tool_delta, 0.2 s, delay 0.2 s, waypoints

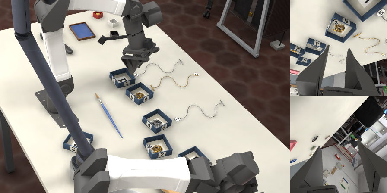R 346 968 786, 63 50 59, -29 -55 78, 75. L 64 975 1247, 32 93 -16, 50 -2 86, 38. Camera 1088, 7 66 75, 99 -10 0

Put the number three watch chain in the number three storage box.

L496502512500500501500
